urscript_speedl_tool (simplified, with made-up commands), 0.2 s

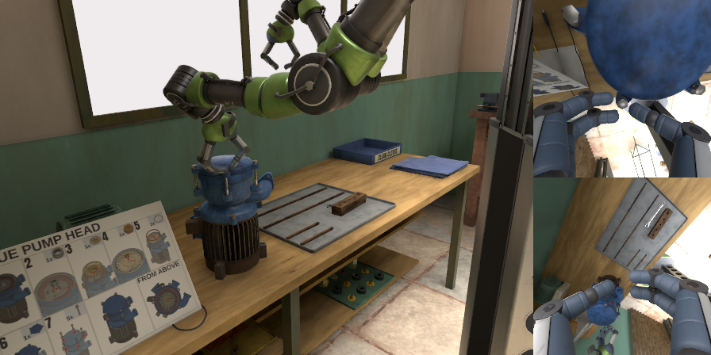R 48 54 1337, 0 100 -1, 99 0 -12, 18, tips 0 -18 130, 12 17 131, -12 17 131. L -116 282 926, 4 100 9, 87 -8 49, 14, tips 0 17 129, 12 -19 132, -12 -10 128. Base. Camera 592, -1 31 95, 100 4 0

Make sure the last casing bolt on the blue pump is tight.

right: speedl(in_tool([0.000, 0.000, 0.000, 0.00, 0.00, 0.00]), a=5)
right: rq_move(219)
right: set_thumb([0.000, 0.000, 0.000])
right: set_index([0.000, 0.000, 0.000])
right: set_middle([0.000, 0.000, 0.000])
left: speedl(in_tool([0.004, 0.005, -0.016, 0.00, 0.00, 0.00]), a=5)
left: rq_move(217)
left: set_thumb([0.000, -0.008, 0.001])
left: set_index([0.000, 0.007, 0.000])
left: set_middle([0.000, -0.004, 0.007])
set_base([0.000, 0.000, 0.00])
